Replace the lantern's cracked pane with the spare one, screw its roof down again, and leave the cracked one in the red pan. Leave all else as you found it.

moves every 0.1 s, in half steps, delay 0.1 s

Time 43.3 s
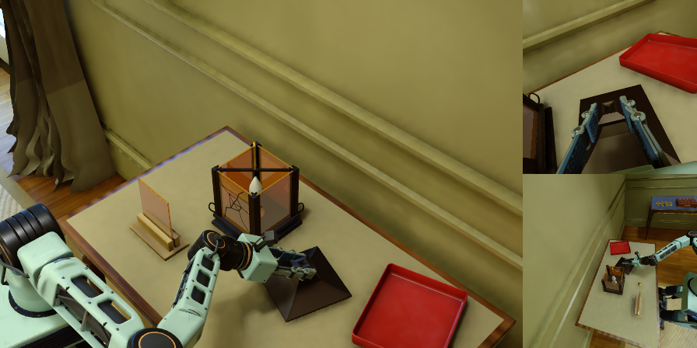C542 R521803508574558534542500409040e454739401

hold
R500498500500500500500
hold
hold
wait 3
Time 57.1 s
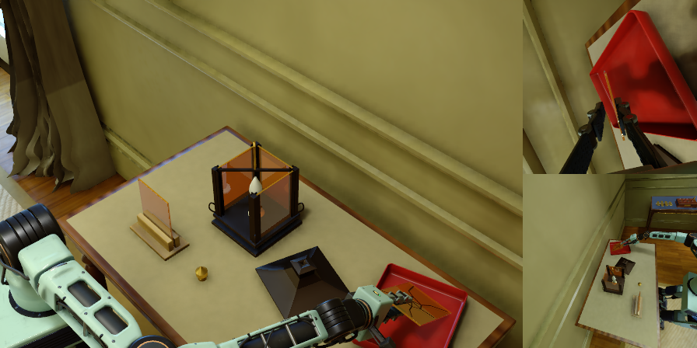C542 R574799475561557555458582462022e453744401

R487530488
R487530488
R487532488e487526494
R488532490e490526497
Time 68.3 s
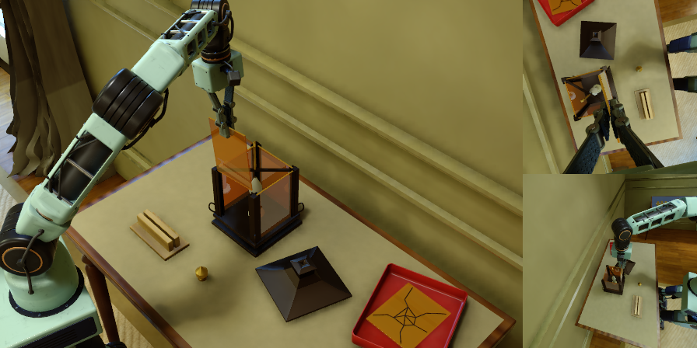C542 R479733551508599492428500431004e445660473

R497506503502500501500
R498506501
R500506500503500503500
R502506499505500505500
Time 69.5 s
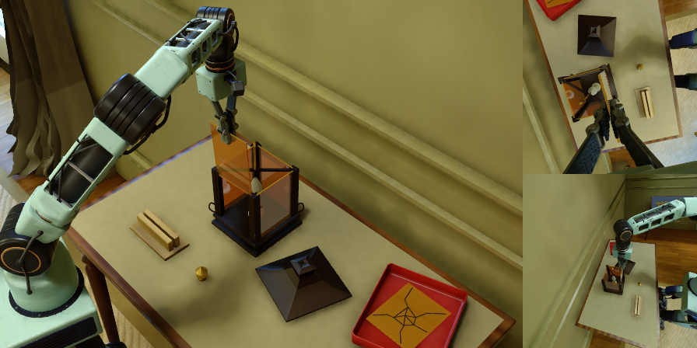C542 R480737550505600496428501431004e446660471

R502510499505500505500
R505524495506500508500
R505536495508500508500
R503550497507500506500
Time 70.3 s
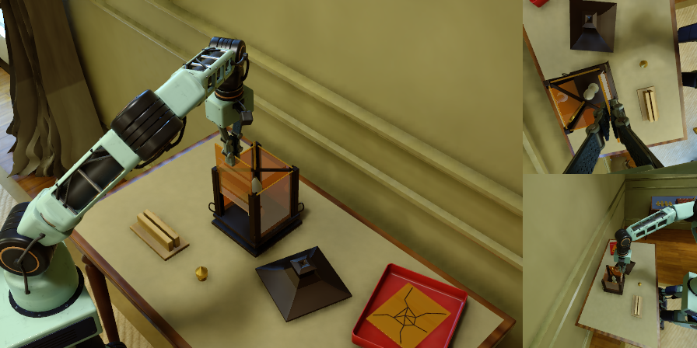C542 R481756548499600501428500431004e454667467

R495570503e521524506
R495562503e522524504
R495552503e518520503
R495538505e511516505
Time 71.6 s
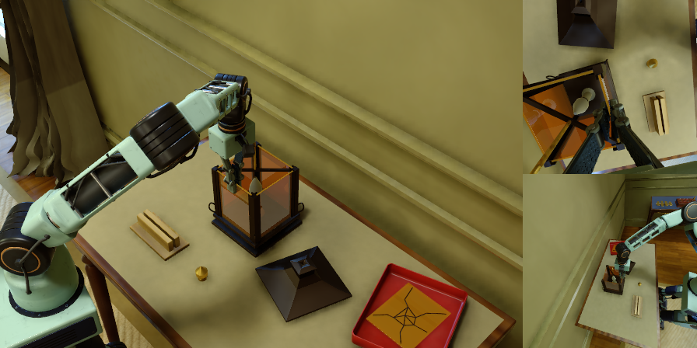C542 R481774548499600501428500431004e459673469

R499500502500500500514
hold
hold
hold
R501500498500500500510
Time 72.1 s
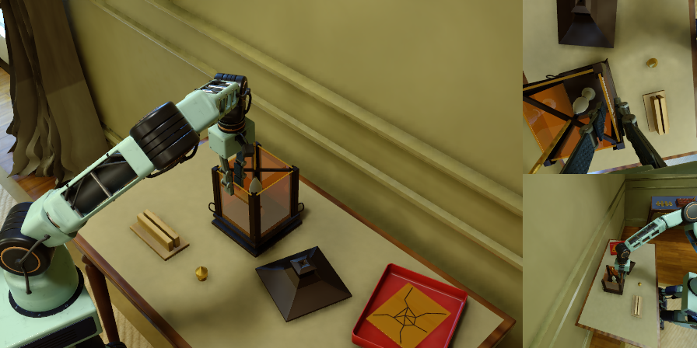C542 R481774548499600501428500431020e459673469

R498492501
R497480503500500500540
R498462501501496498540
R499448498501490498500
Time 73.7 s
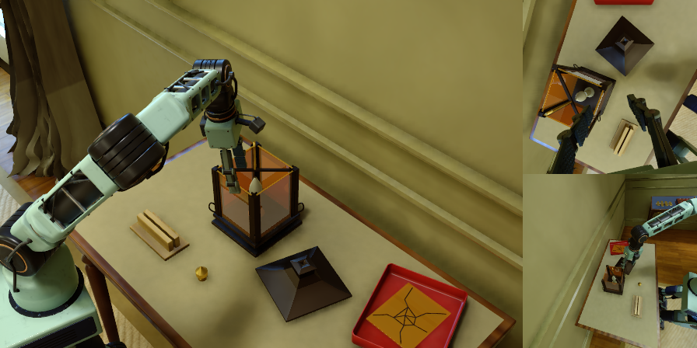C542 R485752531515599507487509401070e448663446

R517526453507468483500e482512431
R520532451507468481500e483520427
R520538451508470479500e480520430
R521542454508474477500e475520433
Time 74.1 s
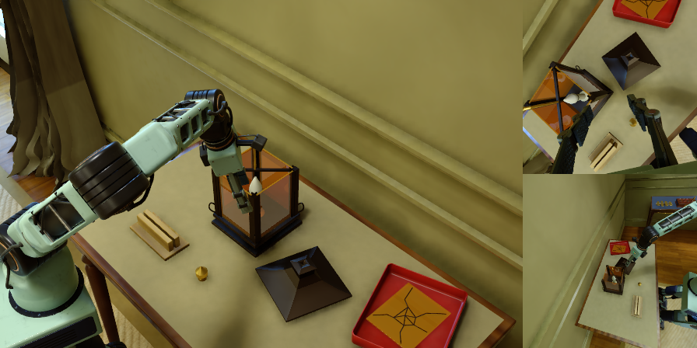C542 R489758520526595518517513402070e442666427

R523550453509476474500e473518439
R527556454510480472500e473514449
R528560458508486469500e481512464
R525562461508490469500e501538459
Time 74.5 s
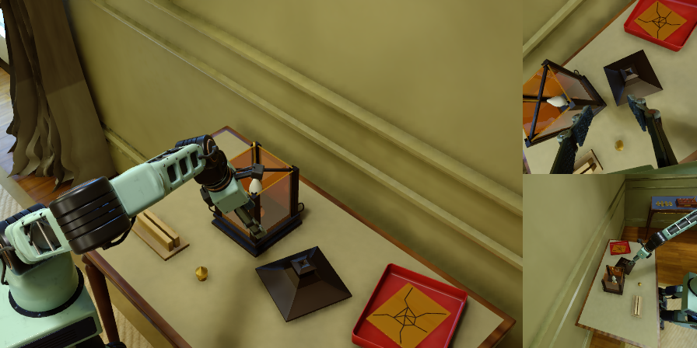C542 R494768511538588528535515407070e438669417

R526564468507494469500e531592434
R533568472505500466500e548640422
R541566480504504464500
R540560490502504463500
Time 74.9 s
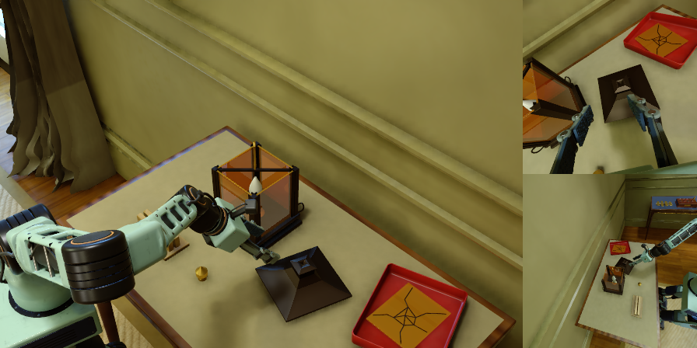C542 R500782504556575535543510410070e443687404

R534548497498504468500
R527534499498506479500
R516520500499504489500
R506508502499502496500
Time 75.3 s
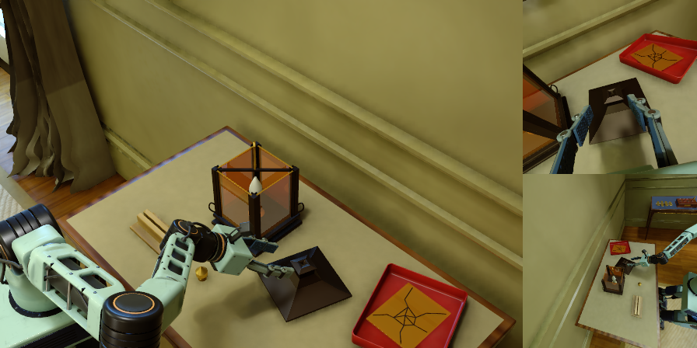C542 R507792503572561534542501409070e451713399

hold
hold
R501500498
R504502499
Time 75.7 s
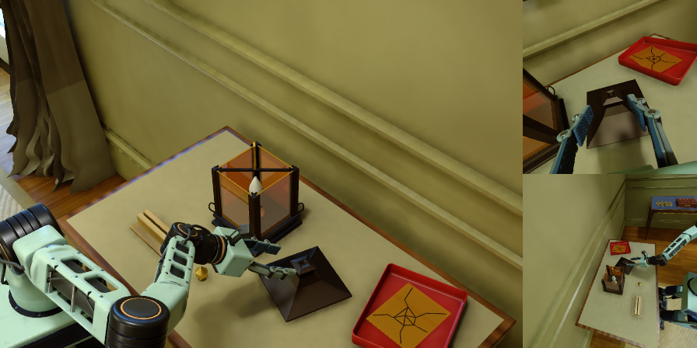C542 R508793503573559534542500409070e452715400

R512508501
R521516506
R533522509
R538528513
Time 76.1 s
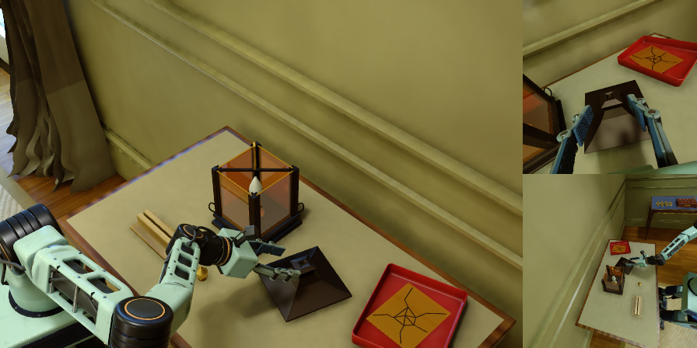C542 R511795504573560533542500409070e453716401

R539530515
R535528516
R528522512
R519514507
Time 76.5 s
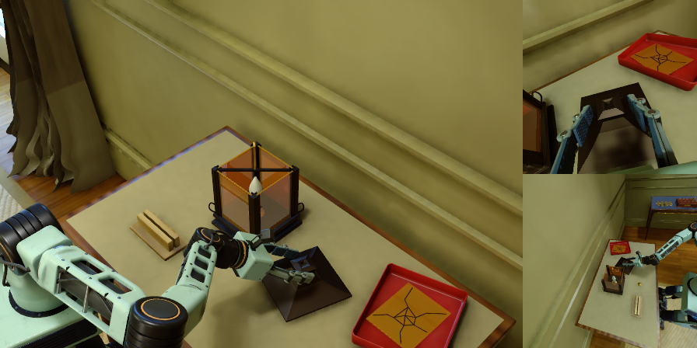C542 R520802507573560533542500409070e458723405

R510508503
R504504501
hold
hold
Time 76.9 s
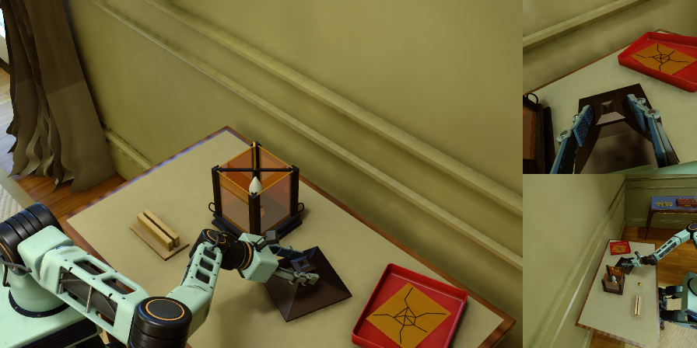C542 R522803508573560533542500409070e459724406

R499500502499500502460
R499500502499500502460
R500498500500500500460
R501498498500500500466
R500500500
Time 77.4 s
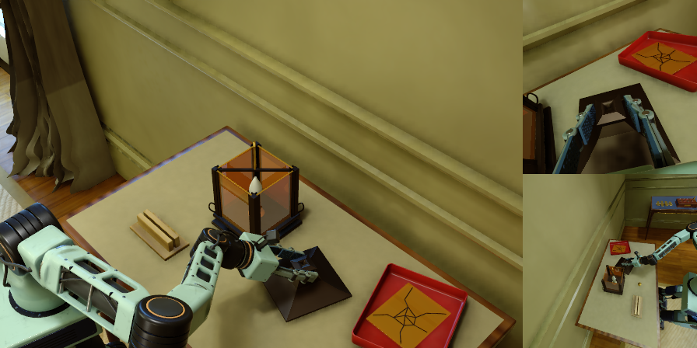C542 R522803508573560533542500409051e459723406

hold
hold
hold
R501494498
R500482500500500500500
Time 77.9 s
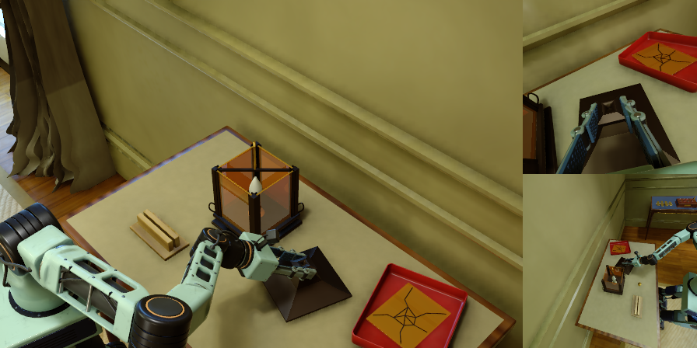C542 R521803508573560533542500409040e459723406

R499454502501496498500
R499426504501490498500
R495404505501484498500
R493388509501480498500
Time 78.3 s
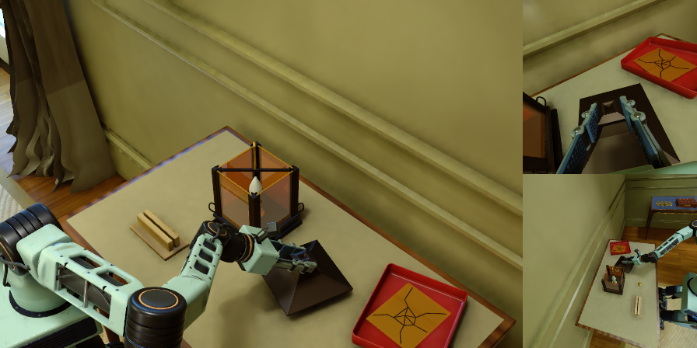C542 R521795508571561536545500411040e457714405

R492384514501478498500
R491384518501478498500
R490386520501480496500e436378530
R490384522501480496500
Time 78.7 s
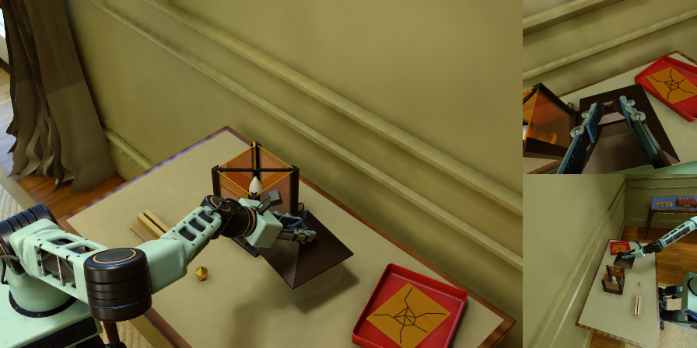C542 R519771511564561547559501419040e445688406

R487388523499482498500
R484390527499484498500
R484400529501486498500
R488404528501490496500
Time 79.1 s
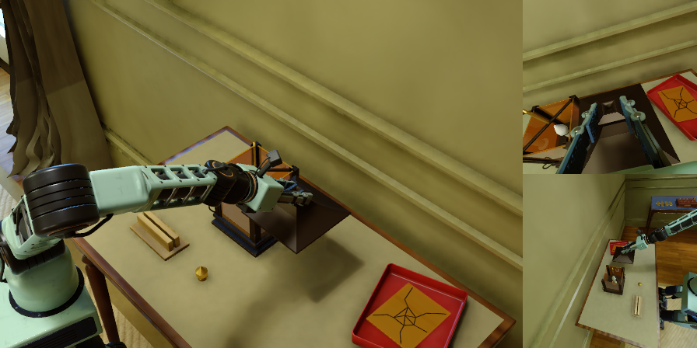C542 R516748516557561555570500428040e427658422

R488406530501492496500
R482398536501492498500
R479404538501494498500
R482424536
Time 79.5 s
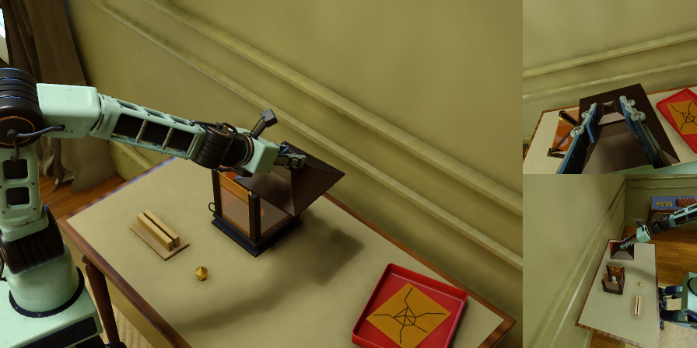C542 R512727523552560560575501434040e405641452

R487436534501500498500e439502631
R484436543e448512591
R473426555e439518587
R462436568e436524582
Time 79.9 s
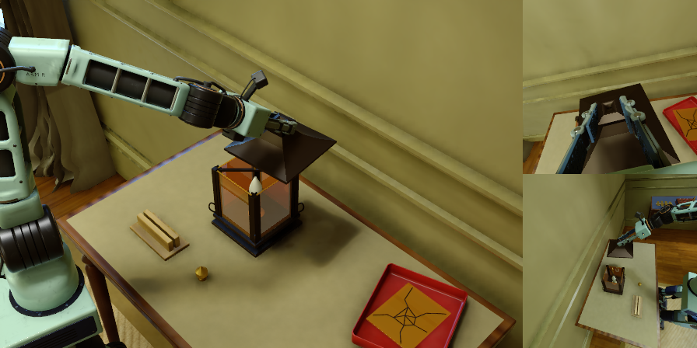C542 R508712532551561561576500435040e389641481

R457464581501504498500
R459498580502506499500
R461536572502506499500
R468566557500506500500
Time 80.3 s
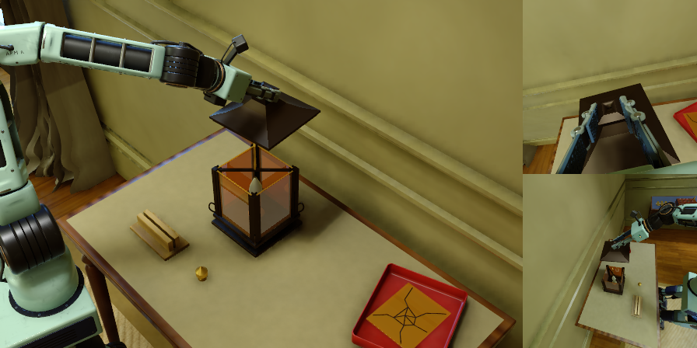C542 R499705548554560559574500433040e376646496

R476586541500508500500e497508518
R485590525500508500500e510506517
R493580511499506502500e517508519
R496562501499504502500
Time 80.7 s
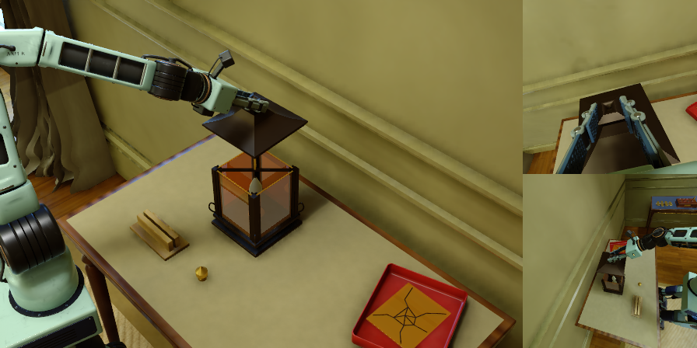C542 R494723559558559556570499429040e374648500

R499536498
R499516498
hold
hold
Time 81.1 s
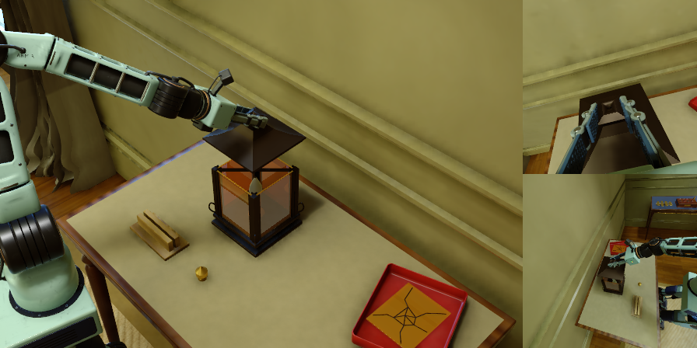C542 R493733559558560555569500428040e376650504

hold
hold
R501498498
R499502498
R499506498
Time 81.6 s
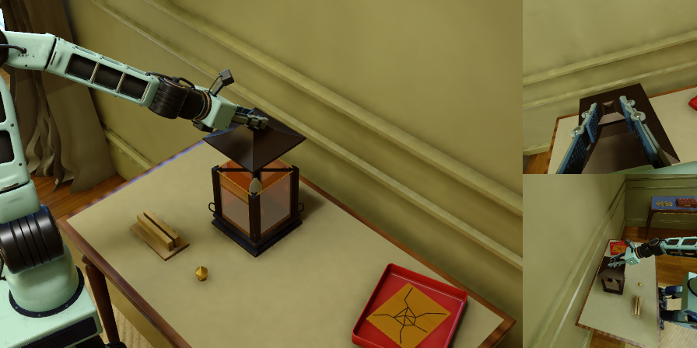C542 R493733559558560555569500428040e376650505

R498508499
R500508500
R498508499
R499508498500498500500
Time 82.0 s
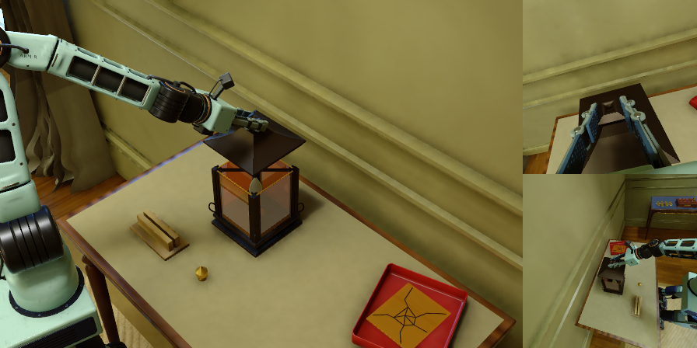C542 R494735559558560555569500427040e377651506

R499508498
R501508498
R498508499
R498508499
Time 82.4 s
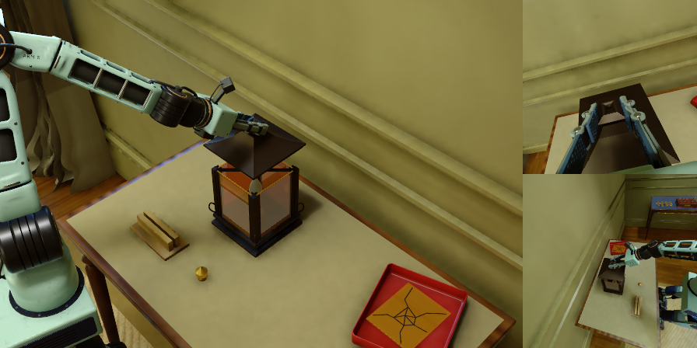C542 R494737559558560555569500428040e377652508

hold
hold
hold
hold
R498502499
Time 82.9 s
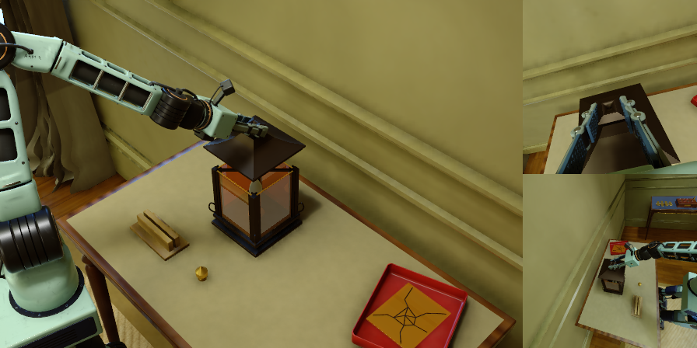C542 R493738559557560555569500428040e378653509

R498510499
R500524500
R500536500
R499544498
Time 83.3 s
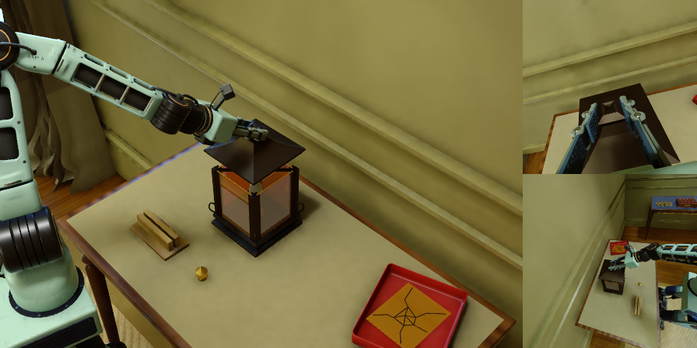C542 R493743559558560556570500428040e378654512

R499544498e506534547
R498538499e506530539
R498530499e505524528
R499522498e503518519
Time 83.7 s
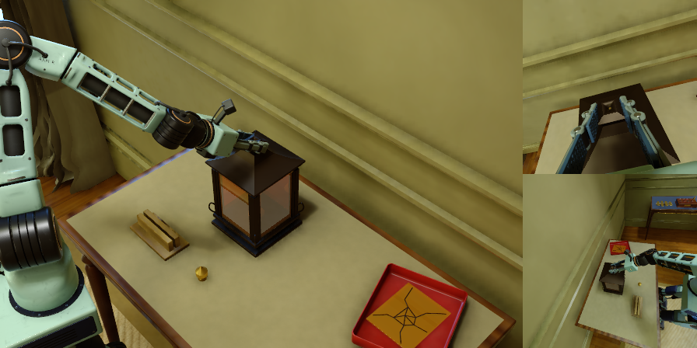C542 R494753559558560556569500428040e379663523

R499516498e505512514
R498512499e504508509
R498506499
hold
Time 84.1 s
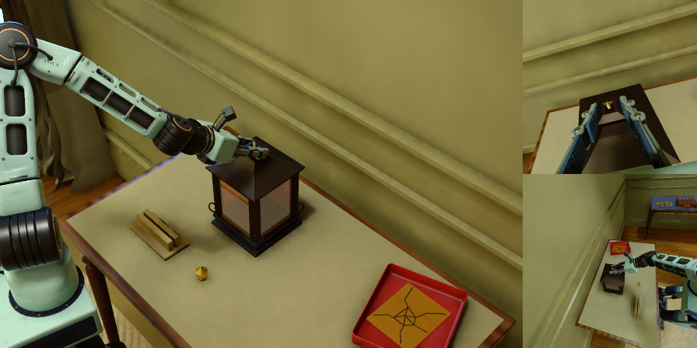C542 R494756559558560555569500428040e380664526

hold
R500498500
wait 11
R500500500500500500516
hold
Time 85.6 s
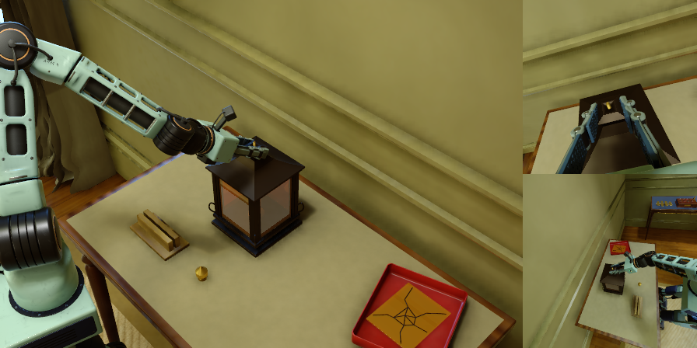C542 R494756559558560556569500428040e380664526

hold
hold
R498500499500500500510
R493494494
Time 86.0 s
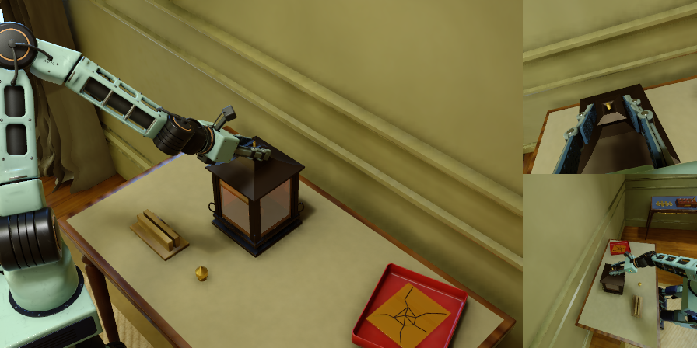C542 R494756559558560556569500428058e380664526

R487488488
R477476477
R471466471499502502500
R477474477e467488478
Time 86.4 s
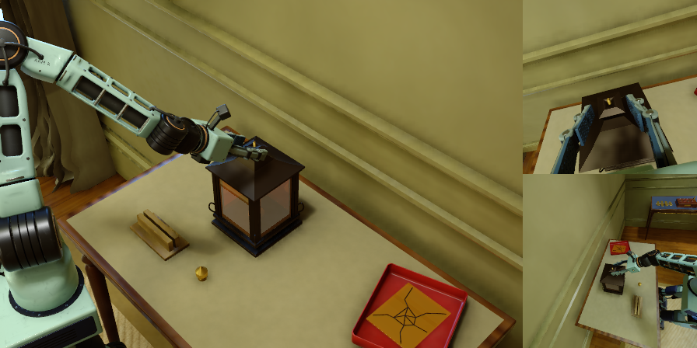C542 R490752556558560555569500428066e378661521

Re470528527
Re475546547
Re477550547
Re478554548
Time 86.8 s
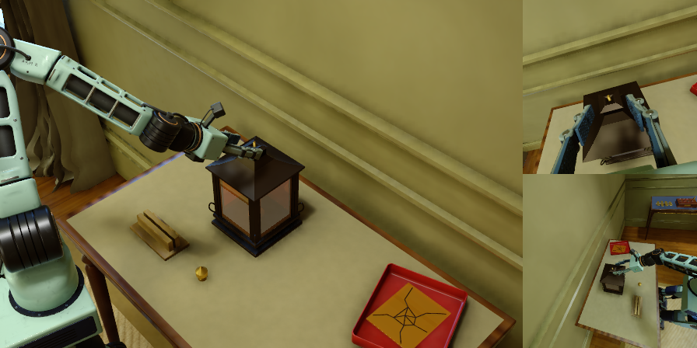C542 R488749554558560555569500427066e370666525

Re481556547
Re483558545
R494492492498504499490e470542525
R481478478494512500500e449512490
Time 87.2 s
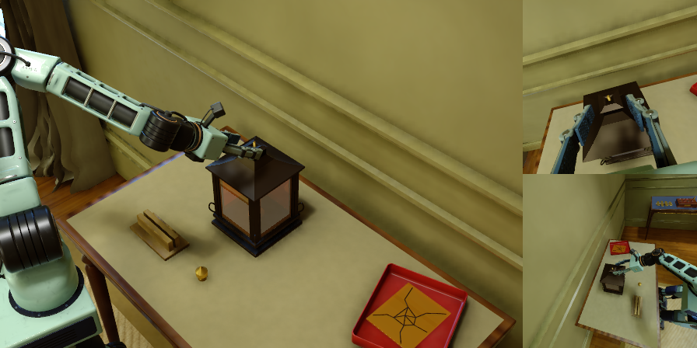C542 R488749553558561554568500426063e365677533

R472470467491522504500e432492467
R471474463488528507500e427494463
R473486463485532508500e436504470
R474494460485534510500e443520482
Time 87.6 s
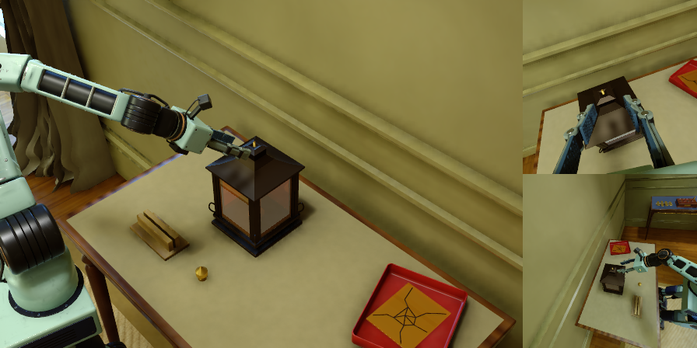C542 R482744547563566540555497417056e354676528

R471502455484532512500e454536500
R470514450484532514500
R467532445483528518500
R466550443483522524500
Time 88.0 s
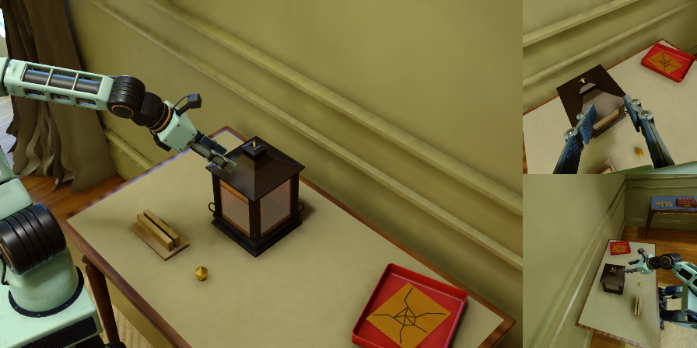C542 R475745537563576516535491407056e344683526

R467560445484512527500
R468568450486498527500
R470568459486484527500
R477562469489476524500
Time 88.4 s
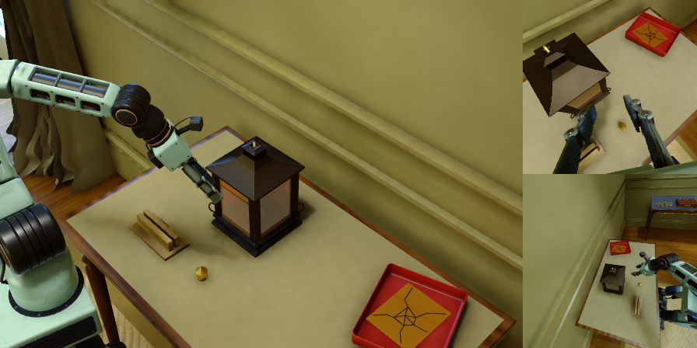C542 R468758526549587505533487407056e347684529

R484554475492470521500
R487546480493468517500
R488540484494466515500
R489536487494466513500
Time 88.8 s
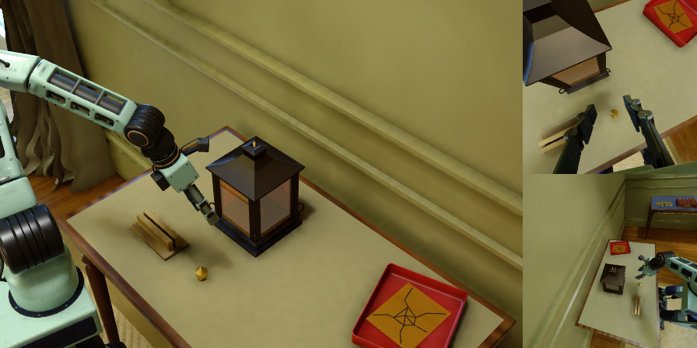C542 R465770520534594508555487418056e359673527

R491534489495464511500
R494532490493464511500
R494530490493464509500
R494530492493466509500
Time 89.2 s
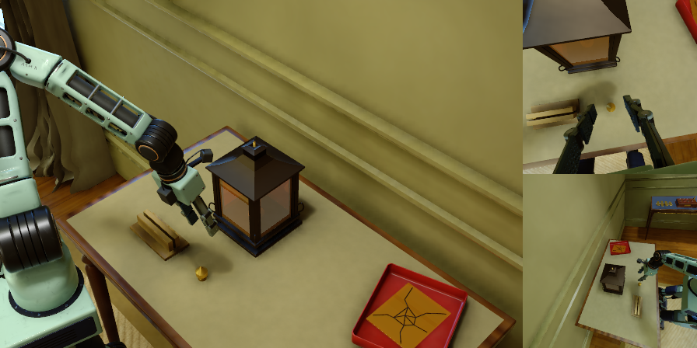C542 R463777518523597511577490436056e371666525

R494528492493464509500
R496528493494464507500
R496526493494464507500
R495526495492464506500
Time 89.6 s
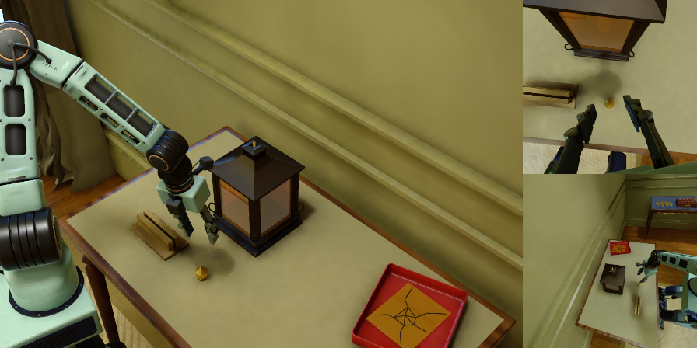C542 R462784516514598512591492460056e382663525

R495526495492464506500
R495526495493464504500
R497524495493464504500
R497524497493464504500
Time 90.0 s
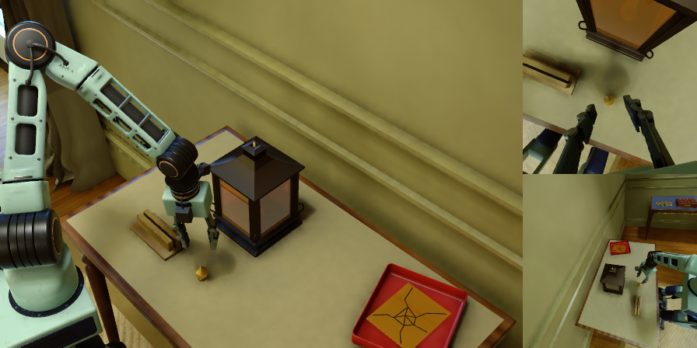C542 R461790515507599509599495487056e389665526

R497526497493464504500
R497526495493464504500
R499524498493466502500
R498522499493468502500
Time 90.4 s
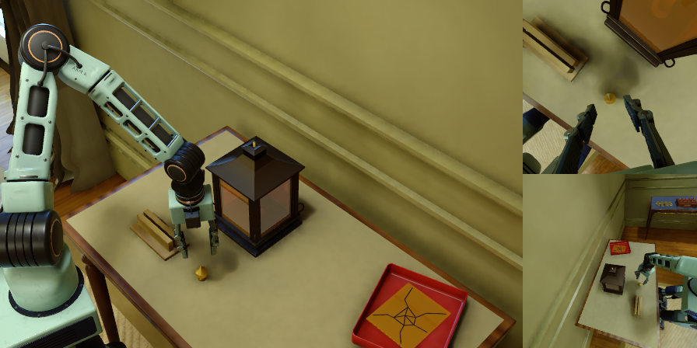C542 R460795514501600504599498515056e394668529

R499518498493472502500
R501512498496480501500
R500508500498488499500
hold
